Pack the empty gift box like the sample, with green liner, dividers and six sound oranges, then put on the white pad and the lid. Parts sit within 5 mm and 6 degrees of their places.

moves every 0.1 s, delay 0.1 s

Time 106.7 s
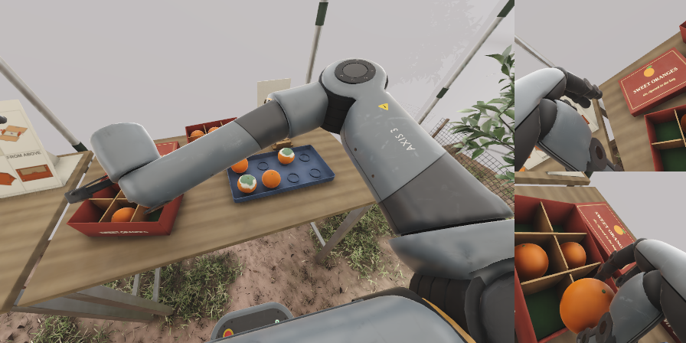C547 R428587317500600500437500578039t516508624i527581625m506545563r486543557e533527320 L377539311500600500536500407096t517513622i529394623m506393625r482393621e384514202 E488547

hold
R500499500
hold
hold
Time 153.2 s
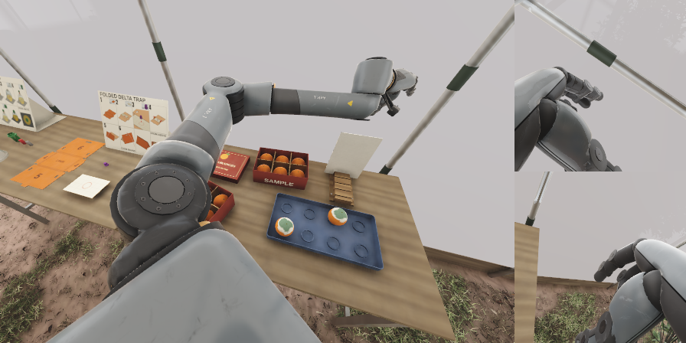C548 R626540265500600500574500567043t517506624i527586625m506544575r487540567e598517161 L606563386533583544419549467096t517513622i529396624m506393625r482393621e480544350 E548548

L486516504478475505500e514494497
Re501503501 L485514499480478505500e514495497
L486512495483481505500e511495497
L487511493485483506500
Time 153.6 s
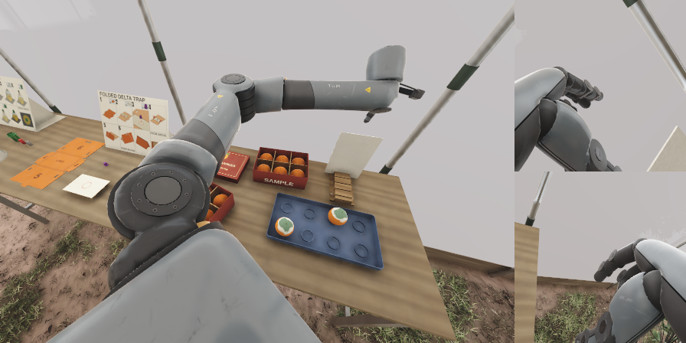C548 R626539265500600500574500567043t517506624i527586625m506544575r487540567e598517161 L599570388514597522438526426096t517513622i529396624m506393625r482393621e486542349 E548548

L489509491487485506500
L491507491489488505500
L492505493492491505500
L494504494494493504500
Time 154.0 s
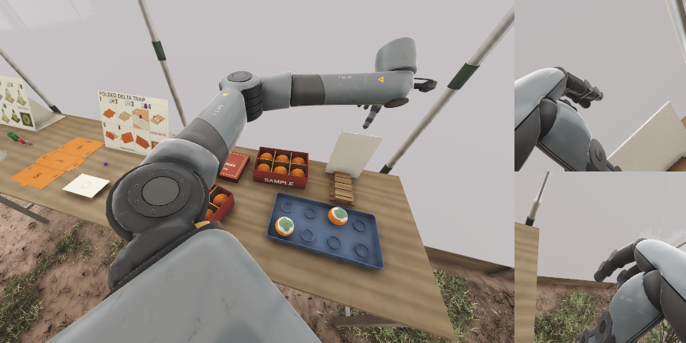C548 R626539265500600500574500567043t517506624i527586625m506544575r487540567e598517161 L594574384504600504456505411096t517513622i529397624m506393625r482393621e490541348 E548548

L496503496496495502500
L498501498498498501500
L499500499
hold
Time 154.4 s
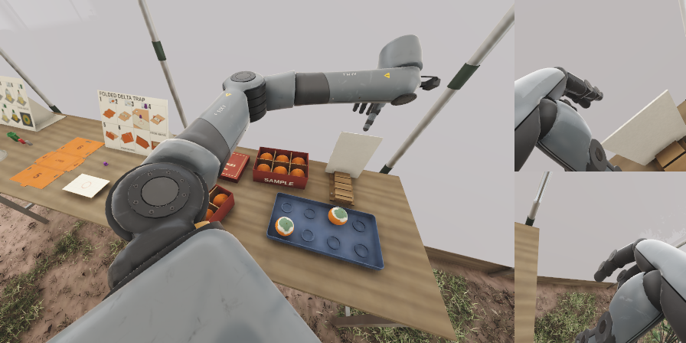C548 R626539265500600500574500567043t517506624i527586625m506544575r487540567e598517161 L592575382500600498462498407096t517513622i529396624m506393625r482393621e492541347 E548548

hold
hold
L501501501t500492502i500501501m500502500r500503500
L503503502t500486502i499507501m500508500r501508500
L504505503t500483501i499511500m500512500r501512500
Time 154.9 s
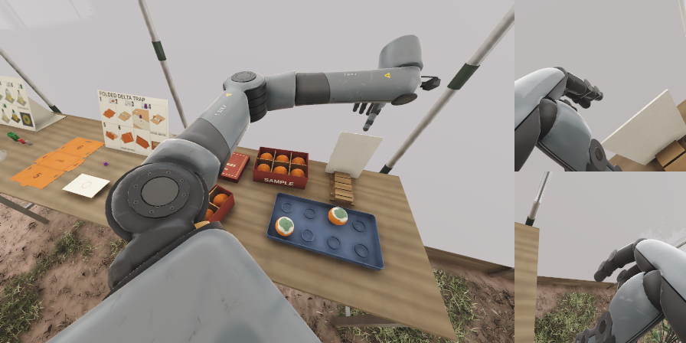C548 R626539265500600500574500567043t517506624i527586625m506544575r487540567e598517161 L592575382499600498462497407096t517511622i529397624m506393625r482394621e492541347 E548548

L505506504t500488500i499511500m500512500r501512500
L506506504t500490500i499510500m500512500r501512500
L507507504t500489500i499511500m500512500r501512500
L508508505t500485500i499511500m500512500r501512500e508500497
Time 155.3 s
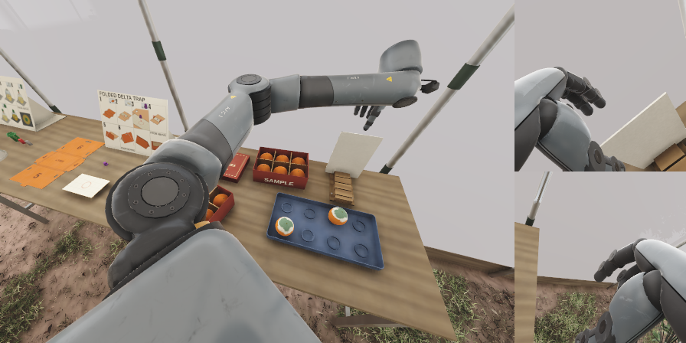C548 R626539265500600500574500567043t517506624i527586625m506544575r487540567e598517161 L594578384499600497462497407065t517492624i527411625m506410625r484410621e495542346 E548548

L508509506t500488500i499510500m500512500r501512500
L508509506t500490500i499511500m500512500r501512500
L508509506t500493500i499512500m500512500r501512500
L507507505t500500499i500502500m500501500r501506500
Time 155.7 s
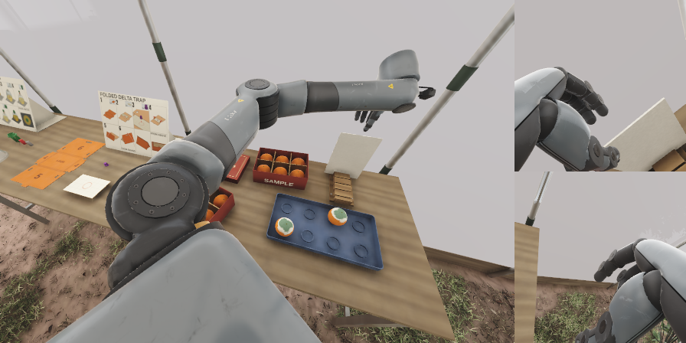C548 R626540265500600500574500567043t517506624i527586625m506544575r487540567e598517161 L598583386499600497462497407036t517478624i526425625m506425625r485425621e499543345 E548548

L506506504t500494499i500504499m500502500r500505500
L505505503t500498500m500504500r500502500
L504504503500500501500t500498500i500505500m500503500
L504504502t500501500i500501500
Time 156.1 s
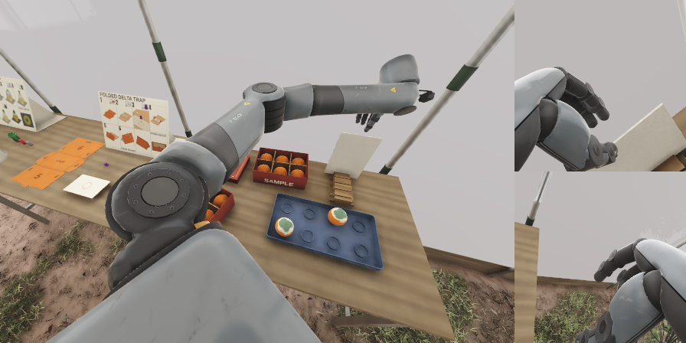C548 R626540265500600500574500567043t517506624i527586625m506544575r487540567e598517161 L600586388499600497462497407028t517474623i526430624m506428625r485431621e502545343 E548548

L503503502t500499500m500501500
Lt500500501i500499500m500502500
Li500501500
Li500501500
hold
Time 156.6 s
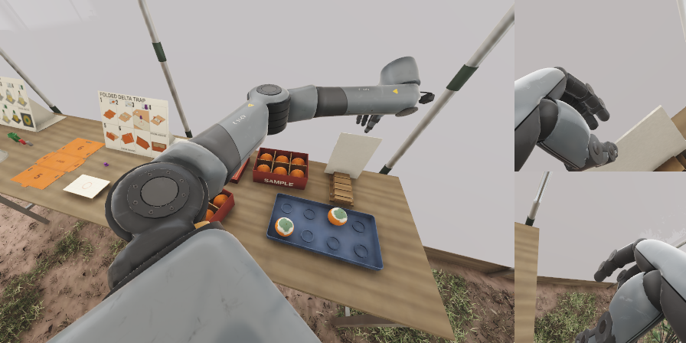C548 R626540265500600500574500567043t517506624i527586625m506544575r487540567e598517161 L602587389498600497462497408026t517474624i525431625m506432625r485432621e504545342 E548548

L500501500t500500499
L500509501
L499518501
L498523501
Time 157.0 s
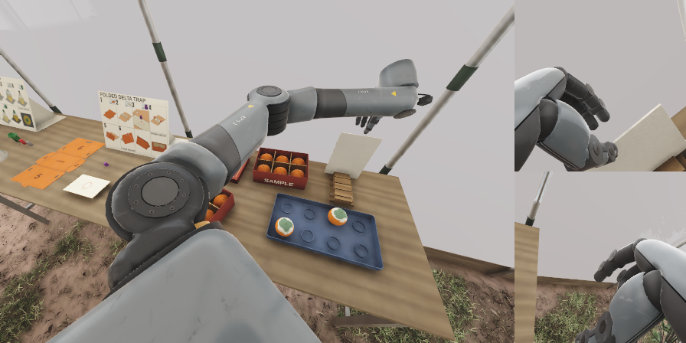C548 R626540265500600500574500567043t517506624i527586625m506544575r487540567e598517161 L602590389498600497462497408025t517474623i525432624m506432625r485432621e504546342 E548548

L498523500
L499521499
L500517499
L500510500
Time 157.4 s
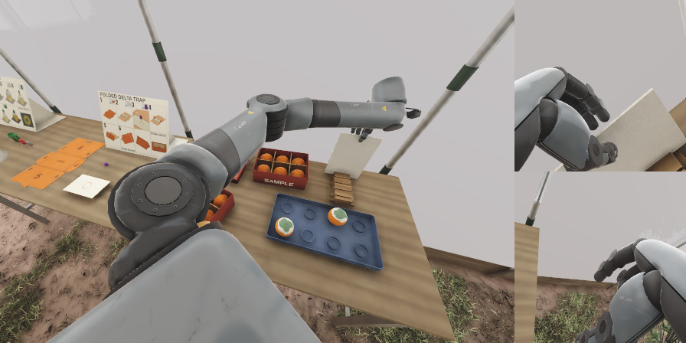C548 R626540265500600500574500567043t517506624i527586625m506544575r487540567e598517161 L601599389498600497462497408026t517474623i525432624m506432625r485432621e504550342 E548548

hold
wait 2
Lt500496500i500504500m500505500r500505500
hold
Lt500496500i500504500m500506500r500505500
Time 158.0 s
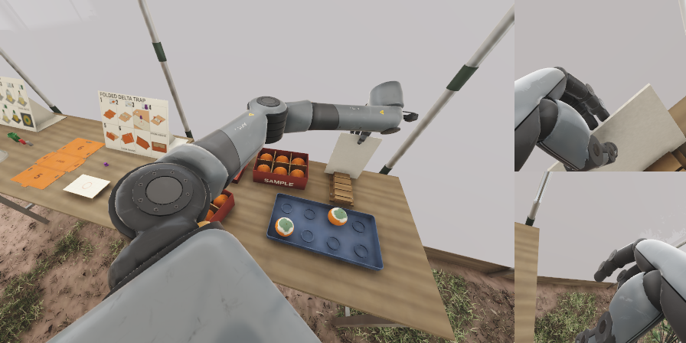C548 R626540265500600500574500567043t517506624i527586625m506544575r487540567e598517161 L601601389498600497462497408026t517474623i525432624m506432625r486432621e504552342 E548548

Lt500497500i500505500m500506500r500505500
Lt500497500m500506500r500505500
Lt500497500i500505500m500506500r500505500
Lt500497500i500505500m500506499r500505500
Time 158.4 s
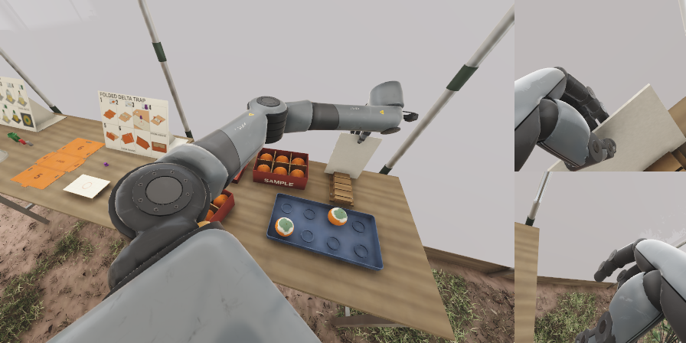C548 R626540265500600500574500567043t517506624i527586625m506544575r487540567e598517161 L601601389498600497462497408013t517469623i525439625m506441625r486439621e504552342 E548548

Lt500496500i500505500m500506499r500505500
Lt500496500i500505500m500505500r500505500
Lt500496500i500505500r500505500
Lt500496500i500505500
